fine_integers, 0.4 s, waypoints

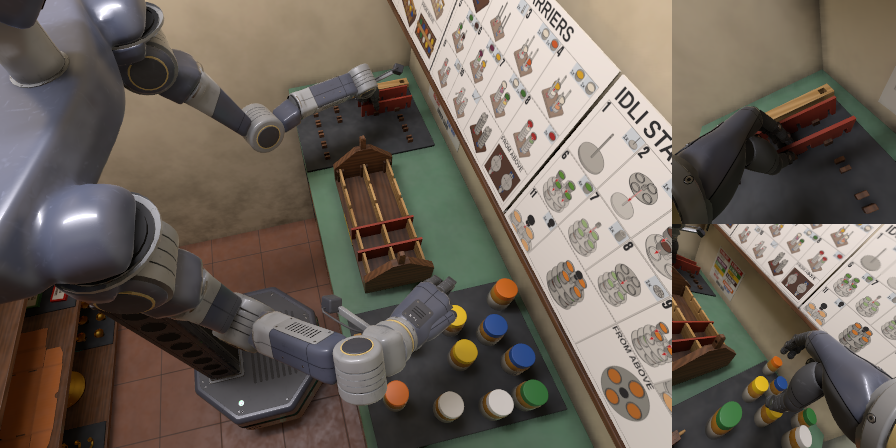R 479 -264 242, 32 20 -93, 80 48 37, 71, tips 15 4 125, 23 90 126, 6 90 125, -10 40 66, -21 39 60. L 595 471 50, 28 0 -96, 0 -100 0, 4, tips 15 -36 125, 24 -54 126, 7 -55 125, -10 -40 66, -22 -39 60. Base. Camera 308 -485 944, 6 52 -85, 97 -22 -6
47887,-26420,24241,14347,25390,4938,7092,1514,390,12477,2340,8992,12561,619,8973,12523,-988,3997,6578,-2114,3906,5955,59487,47050,5038,-31050,21,-4507,395,1533,-3550,12467,2407,-5389,12613,670,-5502,12514,-977,-4042,6636,-2164,-3869,5965,0,0,0

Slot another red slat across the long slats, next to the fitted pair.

47921,-26398,24229,14349,25393,4939,7153,1527,306,12472,2344,8974,12563,644,9008,12523,-1073,4012,6611,-2135,3910,5924,59391,46983,6272,-31059,13,-4496,0,1599,-4852,12048,2190,-4609,12312,578,-5074,12344,-977,-4042,6336,-2064,-3965,5764,5,-3,-1
